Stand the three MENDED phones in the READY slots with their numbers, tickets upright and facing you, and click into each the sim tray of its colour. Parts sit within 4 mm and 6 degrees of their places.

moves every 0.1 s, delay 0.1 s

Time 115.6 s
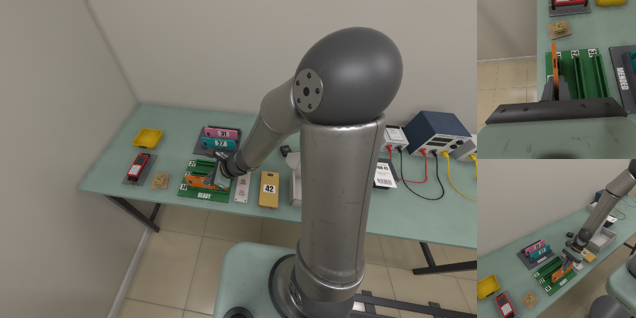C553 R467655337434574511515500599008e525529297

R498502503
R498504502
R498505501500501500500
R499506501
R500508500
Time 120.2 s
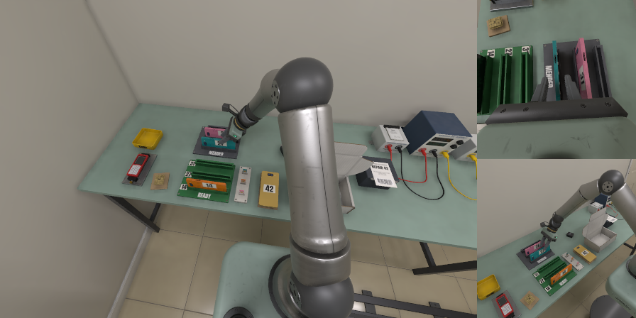C553 R478660392439579509516501599033e524550323

R492510501
R495505500
hold
hold
R500500500500500499467
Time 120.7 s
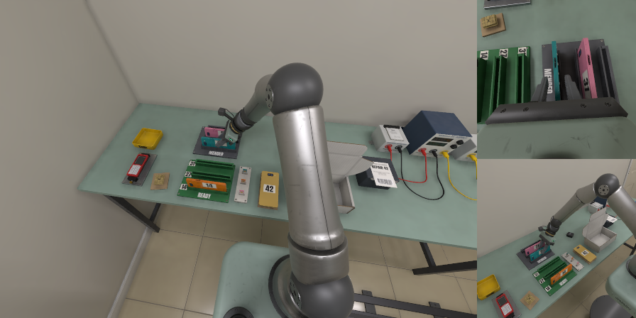C553 R475663392439579510516500599033e523552325

hold
hold
hold
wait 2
R500494500
R500488500
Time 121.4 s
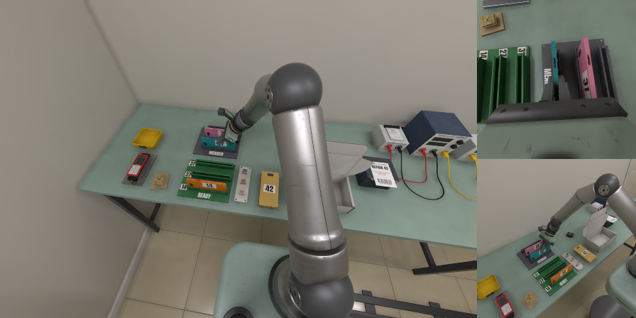C553 R475663392440579510516500599008e522551324

R500481500
R500476497
R498478484
R496482469
R494490457
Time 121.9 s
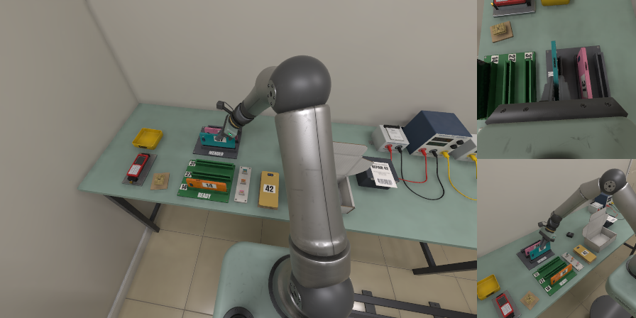C553 R474652387440579510516500599008e523542315

R493497451500500501500
R492500450
R493501452e500484476
R494504460e498489483
R495508470
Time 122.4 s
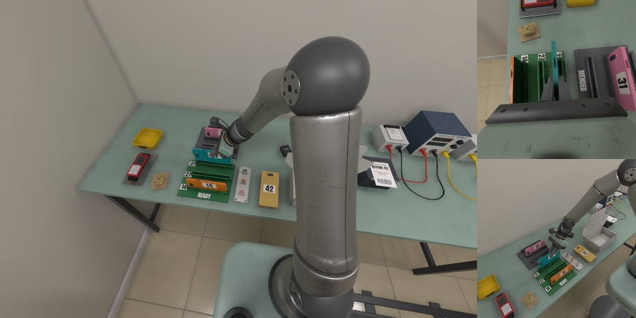C553 R470651361439579510516500599008e524533303

R498508482
R499507490
R499503495
hold
hold
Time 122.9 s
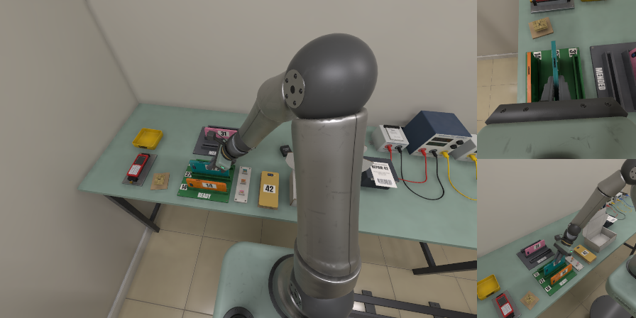C553 R469655354439579510516500599008e524533302

hold
R500504500
R500508500
R500510501
R500510500
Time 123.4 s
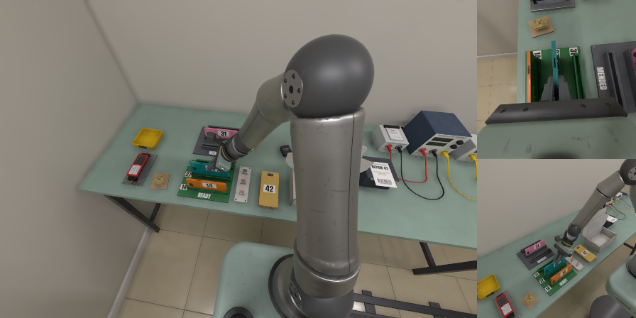C553 R469657354439579510516500599008e524534305

R500511499
R500511500
R500508500
R500505500
hold
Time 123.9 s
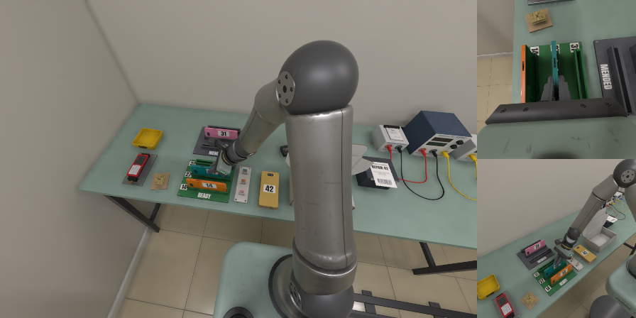C553 R469663354439579510516500599008e523537309

hold
R500500500
hold
R500501500500500500525
hold
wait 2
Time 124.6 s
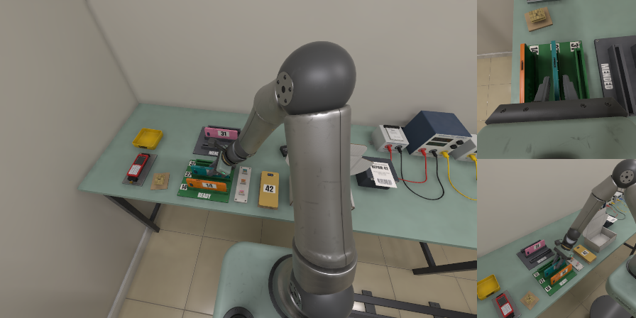C553 R469663354439579510516500599033e523537309

hold
hold
R503492500
R505484499
R507477498
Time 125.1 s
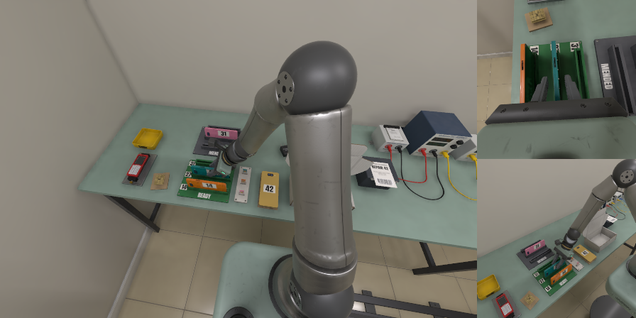C553 R470661354439579510516500599033e524535306

R509474501
R513476512
R515480525
R514489536500500501500
R513496542
